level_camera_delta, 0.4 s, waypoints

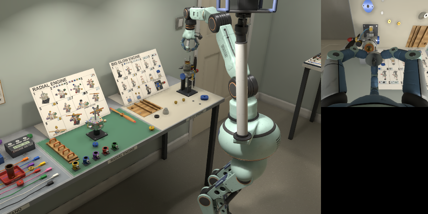R 200 752 2160, 0 100 0, -96 0 -27, 33, tips 0 -26 132, 21 12 132, -20 12 132. Base. Camera 1871, 1 48 88, 100 -2 0

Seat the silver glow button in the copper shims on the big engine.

R498557531500500500485t500504499i494497497m507496496 B500500500
